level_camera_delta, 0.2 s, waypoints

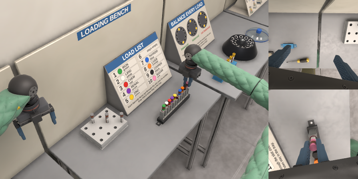R 297 1026 1102, 0 100 -1, 76 0 -65, 17. L -354 813 626, 0 100 0, 80 0 60, 110. Camera 1142, 0 70 72, 100 0 0

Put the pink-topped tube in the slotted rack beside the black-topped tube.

R499506499500500500491 L500500500500500500500
